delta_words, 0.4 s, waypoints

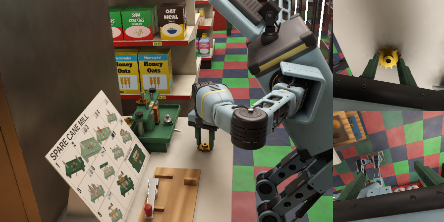R 272 442 1766, 0 100 0, 18 0 98, 110. L 97 717 1189, 0 100 1, -86 0 51, 41. Base. Camera 741, -3 44 90, 100 7 0

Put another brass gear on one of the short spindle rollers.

R right 0 L right 0 tipaway 0 close 41 B500500500
